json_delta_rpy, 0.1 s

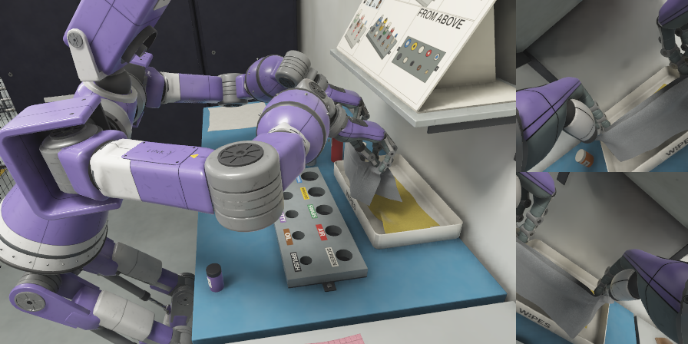R 622 -85 169, 22 0 -98, 98 2 22, 0, tips 9 63 118, 22 55 124, 4 75 124, -13 65 122. L 636 75 172, 22 -2 -98, -97 11 -22, 0, tips 7 -46 121, 19 -47 125, 4 -61 124, -12 -51 122. Base. Camera 338 -757 597, 5 85 -52, 99 -11 -8

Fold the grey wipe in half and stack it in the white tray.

{"right": {"position": {"x": -10.8, "y": -0.4, "z": -0.7}, "rotation": {"roll": 0.1, "pitch": 0.7, "yaw": 0.0}}, "left": {"position": {"x": -10.5, "y": -0.1, "z": -1.1}, "rotation": {"roll": 0.1, "pitch": 0.6, "yaw": 0.0}}}
